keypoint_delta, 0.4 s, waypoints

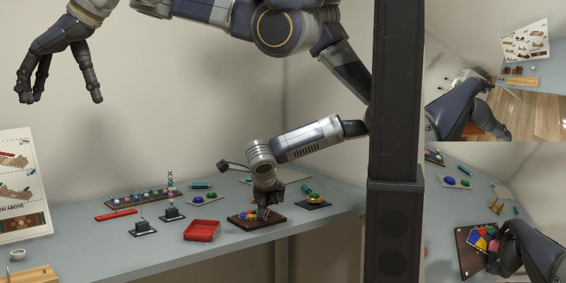R 123 563 1466, 2 100 8, 26 -8 96, 18, tips 17 24 107, 18 68 108, 6 45 64, -10 42 57, -22 41 52. L -249 147 952, 0 100 0, 96 0 -27, 96, tips 15 12 123, 21 -106 124, 4 -106 125, -13 -107 122, -28 -104 102. Base. Camera 586, -1 24 97, 100 3 0

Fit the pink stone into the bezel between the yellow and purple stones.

R500506500501500504499500496t500501500i500497499m500499501r500500500l501499501 L500500500500500500500500500 B500501500
